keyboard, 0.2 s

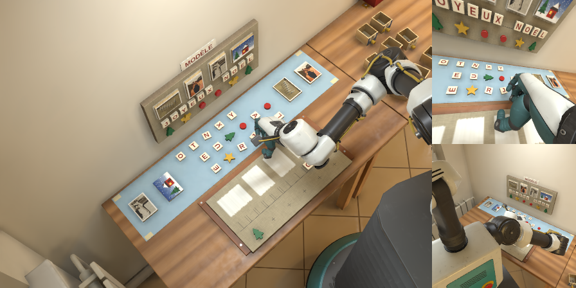R 25 1236 658, -27 96 -9, -25 1 97, 29, tips 16 16 107, 16 78 107, 6 43 74, -10 40 66, -22 39 60. Base. Camera 1298, -7 88 47, 100 8 0

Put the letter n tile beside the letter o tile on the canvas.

> a47 f6 w19 e6 j3
